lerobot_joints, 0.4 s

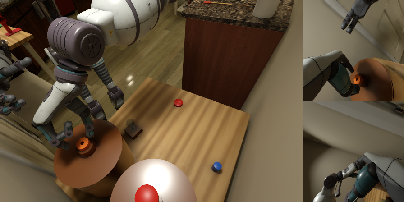R joints -30 13 18 138 88 -22 41, 411 -247 374, 56 80 21, 83 -54 -14, 119, tips 21 -14 152, 30 130 154, 6 130 155. L joints 75 18 -82 95 72 -50 -36, 614 -220 264, 34 -9 -94, 22 97 -2, 28, tips 21 -25 153, 22 -92 154, 8 -54 92. Torso joints 569. Base. Camera 916 -162 628, -52 36 -77, 67 74 -11
{"right_j1.pos": -29.7, "right_j2.pos": 13.4, "right_j3.pos": 17.8, "right_j4.pos": 138.3, "right_j5.pos": 88.1, "right_j6.pos": -21.9, "right_j7.pos": 41.2, "right_grip.pos": 100, "right_thumb_x.pos": 21.3, "right_thumb_y.pos": -13.6, "right_thumb_z.pos": 151.9, "right_index_x.pos": 29.9, "right_index_y.pos": 129.6, "right_index_z.pos": 153.6, "right_middle_x.pos": 5.8, "right_middle_y.pos": 130.3, "right_middle_z.pos": 154.5, "left_j1.pos": 74.9, "left_j2.pos": 18.1, "left_j3.pos": -82.1, "left_j4.pos": 95.0, "left_j5.pos": 72.3, "left_j6.pos": -50.2, "left_j7.pos": -35.6, "left_grip.pos": 23, "left_thumb_x.pos": 21.3, "left_thumb_y.pos": -24.8, "left_thumb_z.pos": 152.9, "left_index_x.pos": 21.9, "left_index_y.pos": -91.8, "left_index_z.pos": 154.5, "left_middle_x.pos": 8.4, "left_middle_y.pos": -54.4, "left_middle_z.pos": 92.3, "t1.pos": 568.5, "forward.pos": 0.0, "left.pos": 0.0, "turn_left.pos": 0.0}

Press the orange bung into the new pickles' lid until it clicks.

{"right_j1.pos": -29.7, "right_j2.pos": 13.3, "right_j3.pos": 17.7, "right_j4.pos": 138.4, "right_j5.pos": 88.0, "right_j6.pos": -21.9, "right_j7.pos": 41.2, "right_grip.pos": 100, "right_thumb_x.pos": 21.2, "right_thumb_y.pos": -13.5, "right_thumb_z.pos": 151.9, "right_index_x.pos": 30.0, "right_index_y.pos": 129.5, "right_index_z.pos": 153.6, "right_middle_x.pos": 5.7, "right_middle_y.pos": 130.2, "right_middle_z.pos": 154.5, "left_j1.pos": 76.4, "left_j2.pos": 16.4, "left_j3.pos": -81.0, "left_j4.pos": 91.6, "left_j5.pos": 79.5, "left_j6.pos": -54.9, "left_j7.pos": -37.3, "left_grip.pos": 17, "left_thumb_x.pos": 21.2, "left_thumb_y.pos": -30.4, "left_thumb_z.pos": 152.9, "left_index_x.pos": 22.0, "left_index_y.pos": -86.1, "left_index_z.pos": 154.5, "left_middle_x.pos": 8.4, "left_middle_y.pos": -54.6, "left_middle_z.pos": 92.7, "t1.pos": 568.4, "forward.pos": -0.1, "left.pos": 0.0, "turn_left.pos": 0.0}
